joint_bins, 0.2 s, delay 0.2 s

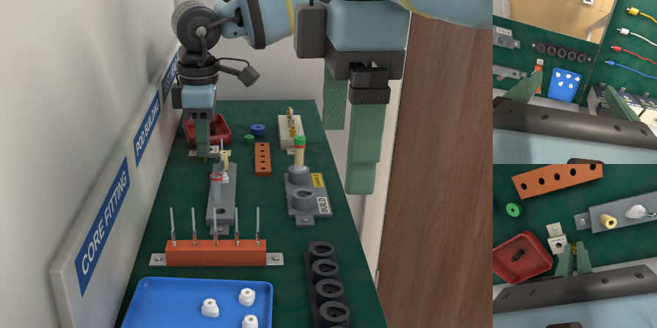R joints 88 29 -79 44 -103 78 -165, 625 -338 826, -1 1 -100, 1 100 1, 9. L joints 100 22 -75 98 -96 102 -106, 469 71 1022, 0 0 -100, 0 100 0, 110. Torso joints 467. Base. Camera 553 461 1206, 0 -89 -46, -100 1 -1

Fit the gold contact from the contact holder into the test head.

130 131 128 133 128 131 130 13 128 128 128 128 128 128 128 255 128 128 128 128
